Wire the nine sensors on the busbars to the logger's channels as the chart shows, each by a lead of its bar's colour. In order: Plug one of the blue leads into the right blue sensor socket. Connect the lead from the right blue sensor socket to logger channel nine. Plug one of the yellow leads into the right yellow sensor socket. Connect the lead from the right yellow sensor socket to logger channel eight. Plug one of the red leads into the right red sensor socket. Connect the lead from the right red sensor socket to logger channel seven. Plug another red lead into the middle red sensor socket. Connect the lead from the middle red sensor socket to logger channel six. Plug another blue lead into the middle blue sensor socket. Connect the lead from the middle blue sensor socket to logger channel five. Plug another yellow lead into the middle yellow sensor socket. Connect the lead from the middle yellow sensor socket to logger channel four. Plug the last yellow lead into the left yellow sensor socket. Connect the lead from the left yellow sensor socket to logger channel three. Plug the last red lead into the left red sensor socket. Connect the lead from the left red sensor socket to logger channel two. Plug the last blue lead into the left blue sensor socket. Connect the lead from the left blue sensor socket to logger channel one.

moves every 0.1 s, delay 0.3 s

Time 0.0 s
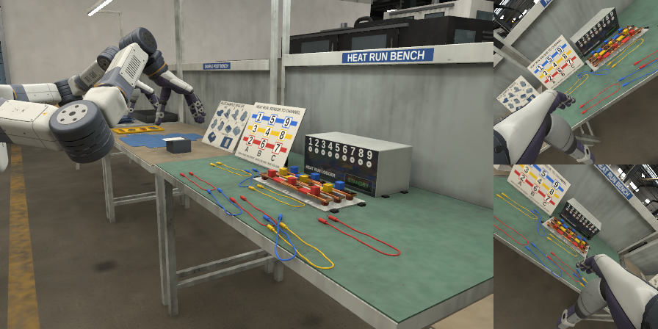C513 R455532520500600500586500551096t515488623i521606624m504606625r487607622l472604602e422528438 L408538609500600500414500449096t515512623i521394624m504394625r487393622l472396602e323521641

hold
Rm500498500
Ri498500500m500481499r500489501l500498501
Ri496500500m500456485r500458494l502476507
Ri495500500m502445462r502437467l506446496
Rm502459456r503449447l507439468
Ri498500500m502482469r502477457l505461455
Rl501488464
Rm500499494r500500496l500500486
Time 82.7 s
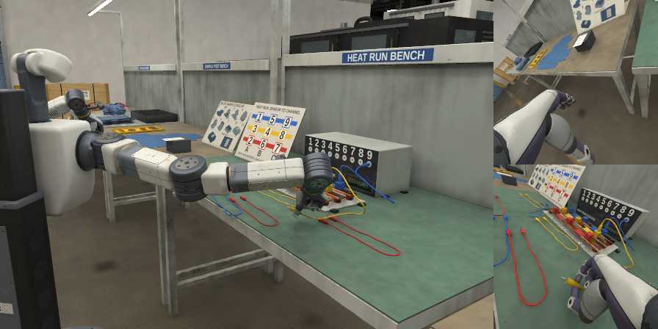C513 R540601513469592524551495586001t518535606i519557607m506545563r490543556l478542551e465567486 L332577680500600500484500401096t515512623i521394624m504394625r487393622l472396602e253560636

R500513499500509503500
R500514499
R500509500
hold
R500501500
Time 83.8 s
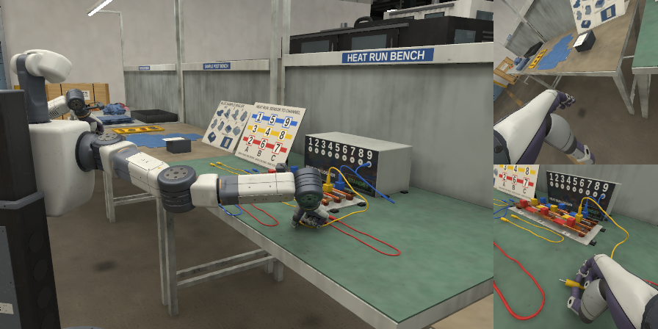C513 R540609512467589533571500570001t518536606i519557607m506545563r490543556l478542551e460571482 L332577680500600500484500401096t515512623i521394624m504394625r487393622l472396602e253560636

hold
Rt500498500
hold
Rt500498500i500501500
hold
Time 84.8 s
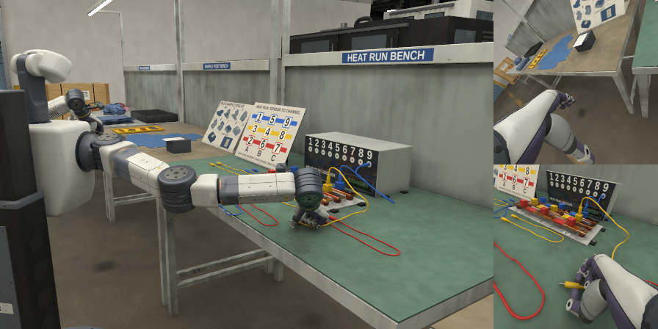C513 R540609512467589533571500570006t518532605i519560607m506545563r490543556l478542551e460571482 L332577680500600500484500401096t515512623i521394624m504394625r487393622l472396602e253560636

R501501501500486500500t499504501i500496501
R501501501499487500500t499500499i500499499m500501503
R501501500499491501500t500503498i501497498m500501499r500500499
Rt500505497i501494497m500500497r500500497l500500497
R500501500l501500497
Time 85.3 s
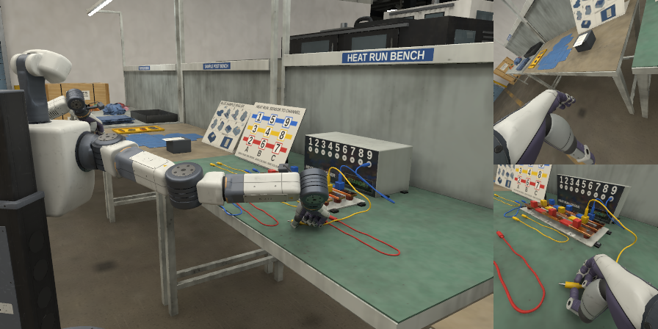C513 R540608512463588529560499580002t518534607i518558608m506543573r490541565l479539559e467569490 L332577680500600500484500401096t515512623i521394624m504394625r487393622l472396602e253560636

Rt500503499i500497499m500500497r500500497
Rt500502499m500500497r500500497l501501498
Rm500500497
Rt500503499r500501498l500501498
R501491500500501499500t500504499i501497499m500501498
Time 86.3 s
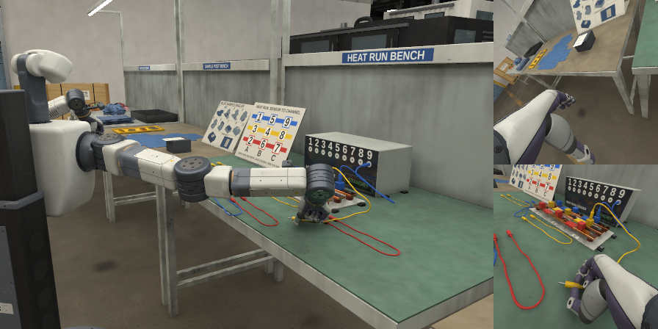C513 R541604512463589527558499582001t518534606i519557608m506544567r490541559l479541554e468567490 L332577680500600500484500401096t515512623i521394624m504394625r487393622l472396602e253560636

R527476541504529490500m500500499r499501499l500501499
R527481541504530489500t500505498i501495498m500500498
R525484538504530489500m500500497r500501498l500501498
R523485535504528490500i501495497r500501498
R521486533504526490500t501506497i501494497m500501498
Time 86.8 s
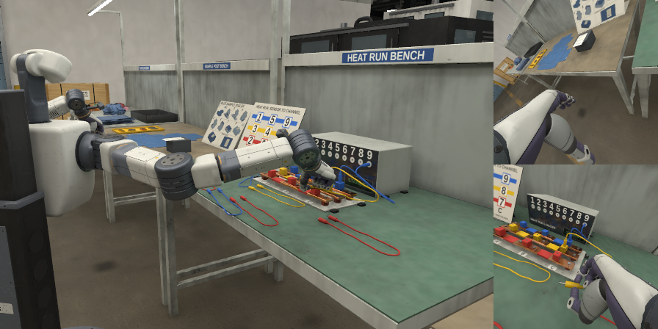C513 R553583530493591542587485547001t518534606i519557608m507544566r490542559l478541553e458561479 L332577680500600500484500401096t515512623i521394624m504394625r487393622l472396602e253560636

R519489531503523491500l500500499e507464512
R517490529503521492500e511475516
R518489530503522492500e518492521
R521487532503525491500
R524486536503528489500
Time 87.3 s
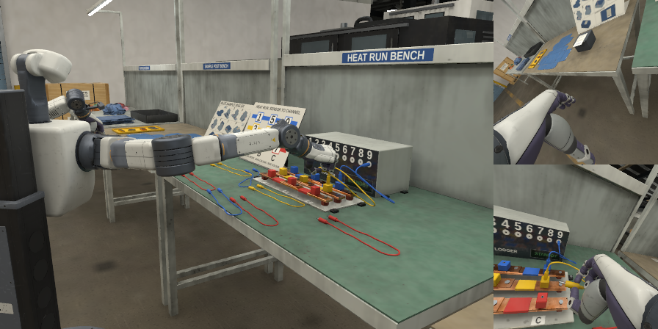C513 R565576547528587542595468503001t518534606i519556608m507545563r490543556l478541551e460545482 L332577680500600500484500401096t515512623i521394624m504394625r487393622l472396602e253560636

R527484539503530489500
R529487542504531489500
R533495544504531489500
R534508542503529489500
R531524534503526491500
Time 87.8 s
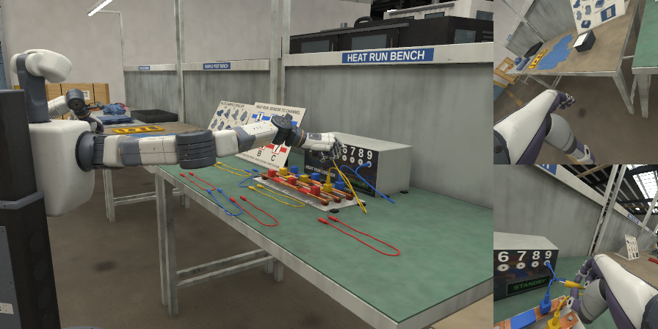C513 R576569563555579529582456465001t518534606i519556608m507545563r490543556l478541551e472549497 L332577680500600500484500401096t515512623i521394624m504394625r487393622l472396602e253560636

R525532524502521493500
R519532514501514495500
R512524508500508497500
R506513502
Rt500505498i501495498r500500499
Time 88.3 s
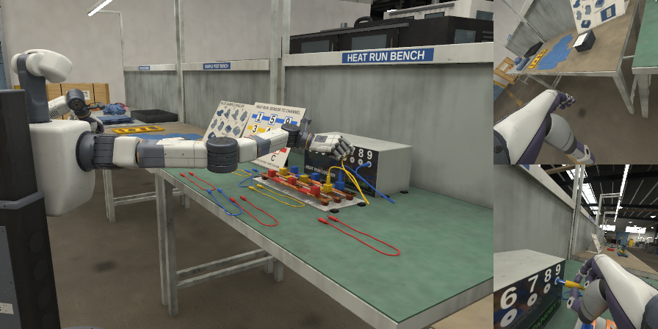C513 R594576581575566502548448429001t518534606i519556608m507545563r490543556l478541551e483564545 L332577680500600500484500401096t515512623i521394624m504394625r487393622l472396602e253560636

R500501499i501496498
hold
Rt500506497i501495497
hold
hold
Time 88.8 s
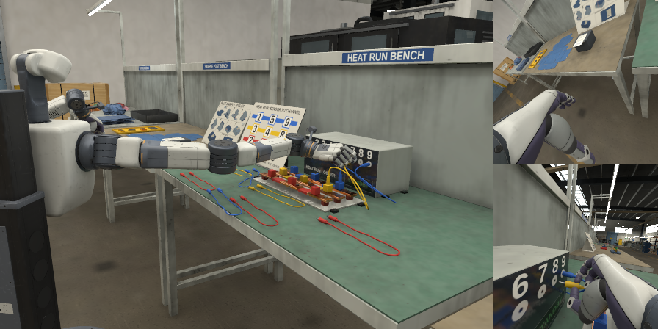C513 R596580583576565498544447427002t518534606i519556608m507545563r490543556l478541551e483565550 L332577680500600500484500401096t515512623i521394624m504394625r487393622l472396602e253560636

hold
hold
Re500504501
hold
Re499508501
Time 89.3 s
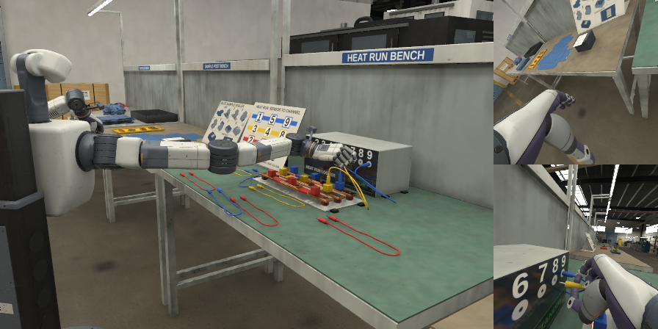C513 R596580583576565498544447427001t518534606i519556607m507545563r490543556l478541551e483565550 L332577680500600500484500401096t515512623i521394624m504394625r487393622l472396602e253560636

hold
R503504500502503497500
R506505500504506494500
R508507502504507492500
R507507502504507492500
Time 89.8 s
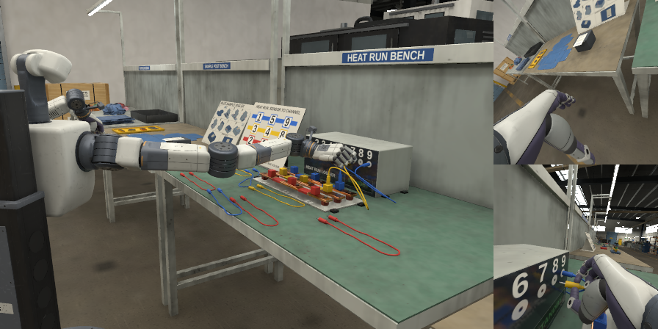C513 R596581582576565498543447427001t518534606i519556607m507545563r490543556l478541551e483568550 L332577680500600500484500401096t515512623i521394624m504394625r487393622l472396602e253560636

R505506502
R503503501
R503502501
hold
R503501502
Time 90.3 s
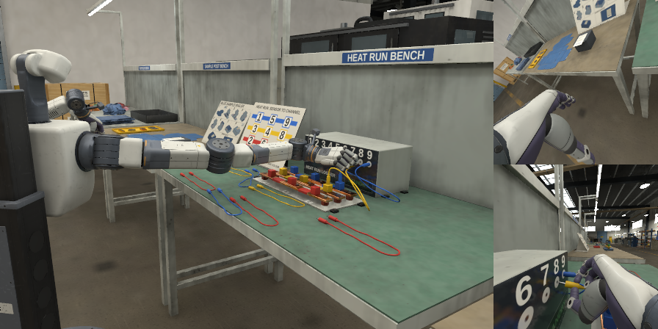C513 R599582583582558494531447421001t518534606i519556607m507545563r490543556l478541551e479568567 L332577680500600500484500401096t515512623i521394624m504394625r487393622l472396602e253560636

R502501502e494493517
R502501503501500498500
R502501503501499497500e500502501
R502500503501499497500e502507490
R501499503502499497500e505511484
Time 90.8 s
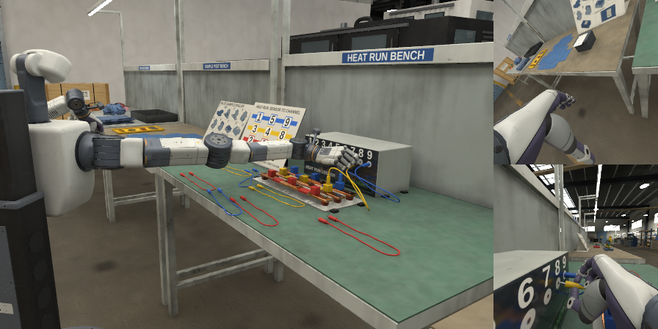C513 R599582583582557494531447421001t518534606i519556607m507545563r490543556l478541551e477565573 L332577680500600500484500401096t515512623i521394624m504394625r487393622l472396602e253560636

R501498503502499497500
R500499503501499497500
R500500503
R501500502501499499500
R501500501
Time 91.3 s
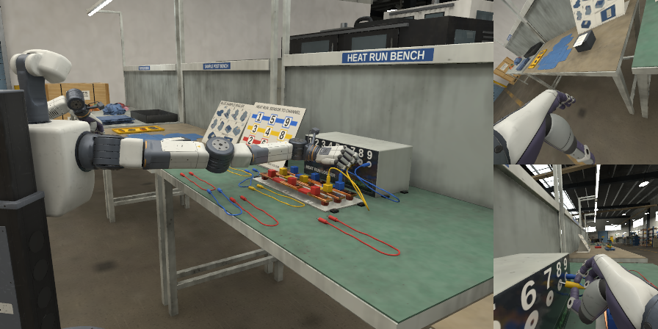C513 R600580584584554496530447420001t518534606i519556607m507545563r490543556l478541551e478569568 L332576680500600500484500401096t515512623i521394624m504394625r487393622l472396602e253560636

hold
hold
hold
R499501500
R497501498500500500500
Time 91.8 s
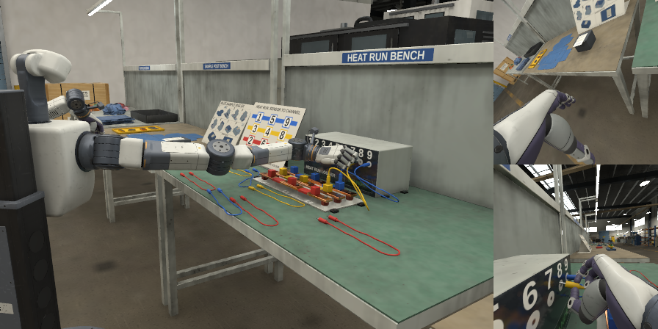C513 R600580585584554497531448420001t517534606i519556607m507545563r490543556l478541551e479569566 L332577680500600500484500401096t515512623i521394624m504394625r487393622l472396602e253560636

R498502497498499503500
R501502495497498506500
R503502496496497508500
R504502495496497508500
R504502495496497508500t500504498i500496498
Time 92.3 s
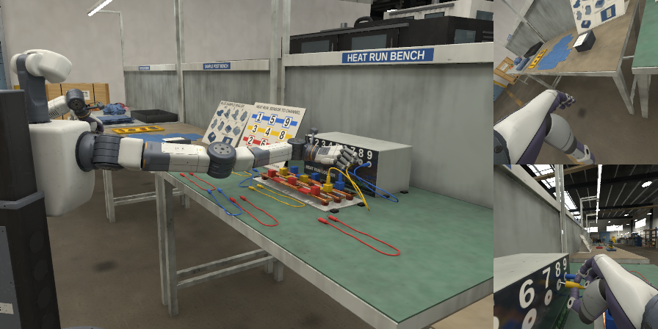C513 R599581584582557497534447422001t517534606i519556607m507545563r490543556l478541551e480571561 L332577680500600500484500401096t515512623i521394624m504394625r487393622l472396602e253560636

R504501495496497508500t500503499i500497499m500499502r500500502l501500501
Rm500499503r500499503l501500502
Rm500499503r500499503l501499503
Rm500500503r500499502
hold
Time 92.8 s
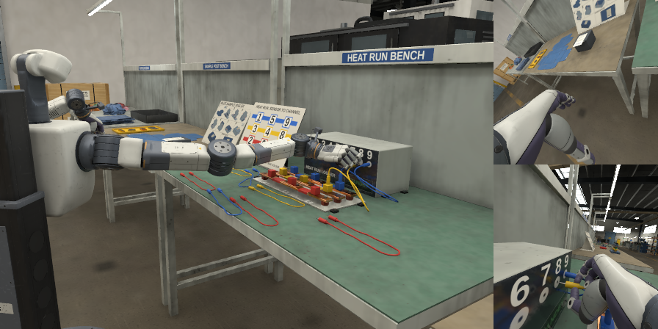C513 R600582581574567496545447428001t517534607i519556608m507544564r490543557l478541552e481568561 L332577680500600500484500401096t515512623i521394624m504394625r487393622l472396602e253560636

hold
R499499501
R498498502
hold
R500499501
R501499502
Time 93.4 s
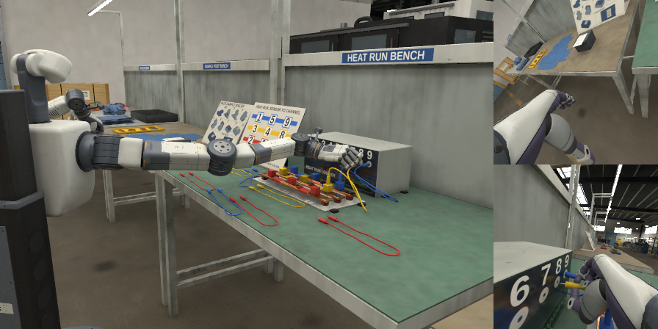C513 R600581582574567496544447428001t517534607i519556608m507544567r490542559l479540554e481569560 L332577680500600500484500401096t515512623i521394624m504394625r487393622l472396602e253560636

R502499503
R502500503
R502500502
R502500502
hold
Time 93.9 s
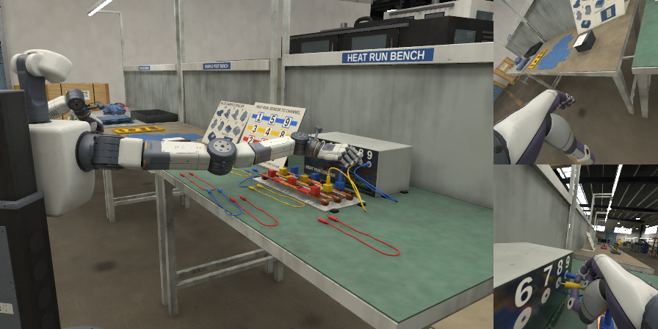C513 R600581583574567496545447428001t517534607i519556608m507544567r490542559l479540554e480567563 L332577680500600500484500401096t515512623i521394624m504394625r487393622l472396602e253560636

hold
Rr500500501
Rt502504498i501496498r499500500
Rt502505498m500500499r500500499l500501499
Ri501495498m500500497r500501498l500501498
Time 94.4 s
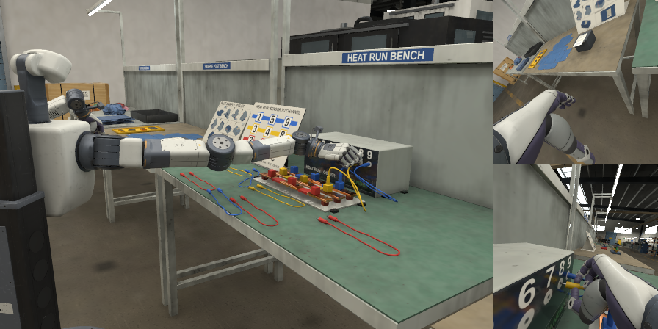C513 R601581583574567497544447428001t516534607i519556608m507544567r490542559l479540554e479566566 L332577680500600500484500401096t515512623i521394624m504394625r487393622l472396602e253560636

R499500501t502506497i501494497r500501497
R499500502m500500497l500501498
R499500503m500501498
R499499504
R498499504
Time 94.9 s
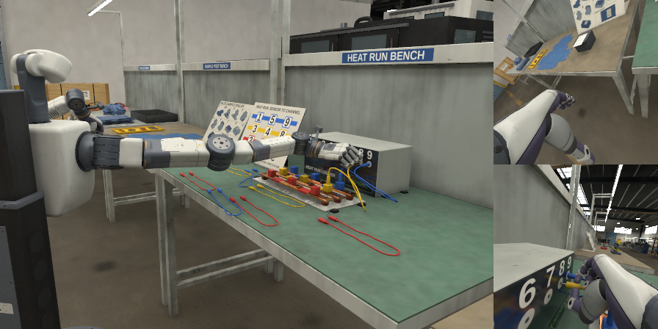C513 R601581583574567497544447428001t517534606i519556608m507544564r490543557l478541552e479566565 L332577680500600500484500401096t515512623i521394624m504394625r487393622l472396602e253560636

R498499504
R499500503
hold
hold
hold
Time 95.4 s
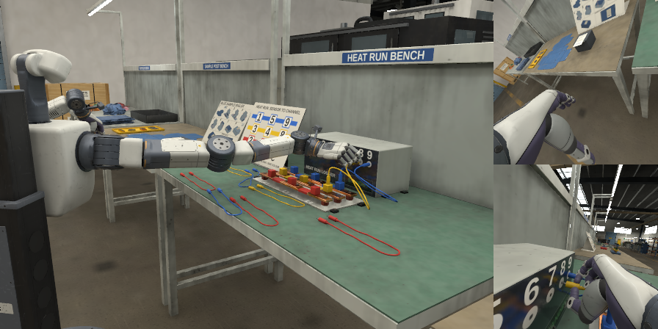C513 R600580584574567496544447428001t518535606i519556608m507545563r490543556l478542551e479566566 L332577680500600500484500401096t515512623i521394624m504394625r487393622l472396602e253560636

hold
R500500502500499500500t500508496i501492495
R501501504502497497500t501516492i503485491m500499502r500500501l501499501
R503501504504495494500t502523485i505479484
R505502505505494492500t503525484i505478483m500500501r500501500
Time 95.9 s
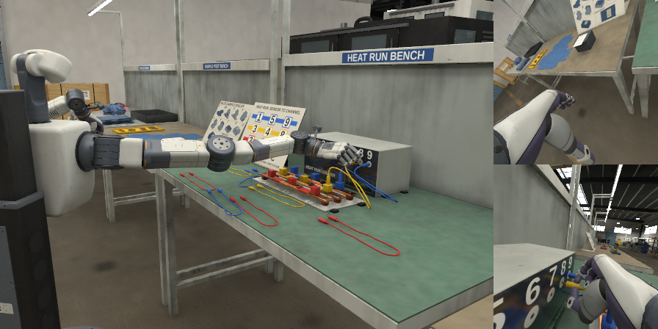C513 R600580585574567497544447428001t518535606i519556608m507545563r490543556l478542551e479566566 L332577680500600500484500401096t515512623i521394624m504394625r487393622l472396602e253560636

R505502506505493491500t504525483i506477482m500500499r500500499l500501499
R504502506503494492500
R504502507500495494500m500500499r500500499
R504502507498497496500
R504503507496498496500
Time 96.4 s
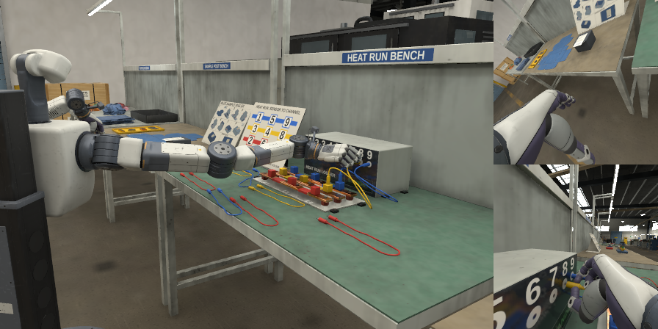C513 R601580586581559506544447428000t517536606i518557609m507545564r490543557l478541552e481571558 L332576680500600500484500401096t515512623i521394624m504394625r487393622l472396602e253560636

R504503507494499496500
R503503507494499497500
R502502506494499497500
R503502506494499497500
R503502507495499497500
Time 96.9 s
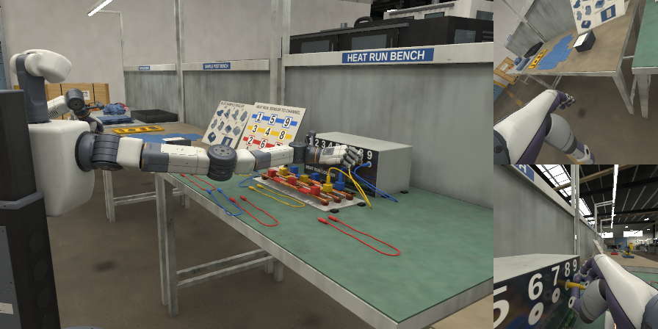C513 R603580587585552506541439432000t516536606i518557609m507545563r490543556l478542551e481572558 L332576680500600500484500401096t515512623i521394624m504394625r487393622l472396602e253560636

R503502507496499498500
hold
hold
R503503506499499500500
hold
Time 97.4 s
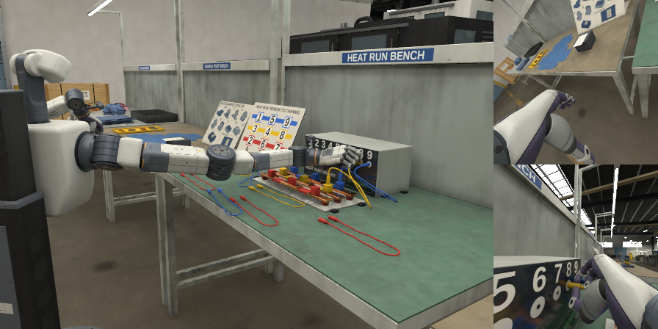C513 R603580587588548501538432437000t516536606i518557609m507545563r490543556l478542551e480573560 L332576680500600500484500401096t515512623i521394624m504394625r487393622l472396602e253560636

hold
R500502501500499500500i506476481
R497502501t504518489i504482487m500500502r500499502l500499501
Rt503506496i502494494m500499507r500496504l501498505
R498501502500499501500t502496501i500503498m500500508r500498508
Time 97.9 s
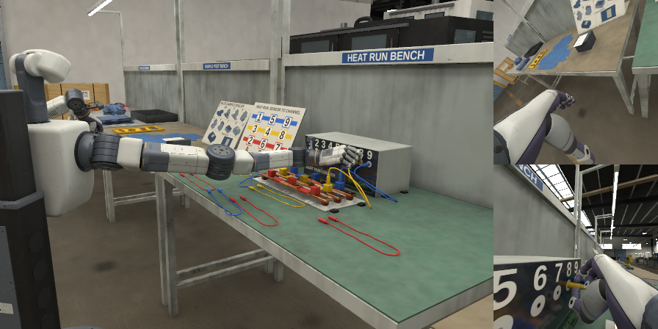C513 R603580587588547501538431438000t516536606i518557609m507545563r490543556l478542551e480573559 L332576680500600500484500401096t515512623i521394624m504394625r487393622l472396602e253560636

Rt501495501i499505498r500499508l500499504
R497498500t500494502m500500505r500500506
R488489497499502502500t499497500i499503499m500500502r500500504l500500502
R477478494498503504500t500499499i500501500m500500502r500500504
R470470482496506512500i500499500m500500501r500500501
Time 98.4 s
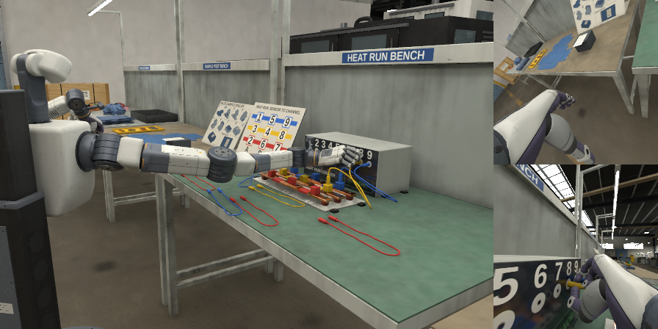C513 R602580588588548502539431438005t518533607i518562608m507544571r490540564l478540556e481573555 L332577680500600500484500401096t515512623i521394624m504394625r487393622l472396602e253560636

R470467465494510521500r500500499l500500501
R474471454494509529500
R478478451495505533500
R481486451496499534500l501500501
R482491453498494533500
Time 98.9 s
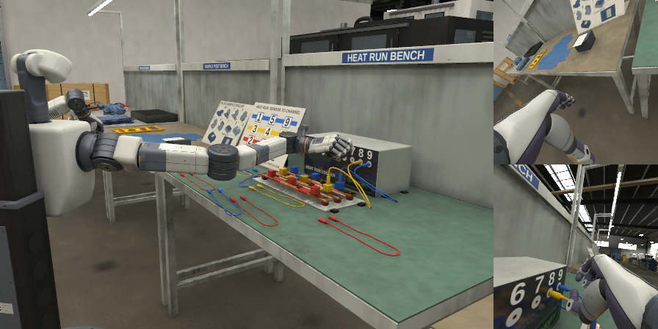C513 R589568577576564490546436438007t518531606i518562607m507544574r490540567l478540558e484563536 L332577680500600500484500401096t515512623i521394624m504394625r487393622l472396602e253560636

R482494455500489531500l500499501e492477465
R482497456502484529500l500499501e491481465
R483499456503480526500e488482463
R484501457504477524500e487487467
R483505457506474520500e488492466
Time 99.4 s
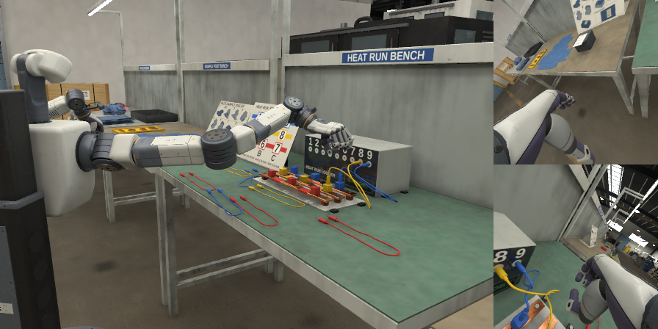C513 R578564553530595490579469447007t518531606i518562607m507544574r490540566l479539559e481551519 L332577680500600500484500401096t515512623i521394624m504394625r487393622l472396602e253560636

R483511458508471517500
R484518460508470512500
R485525461509469508500
R486533464510469505500
R487539466511469502500
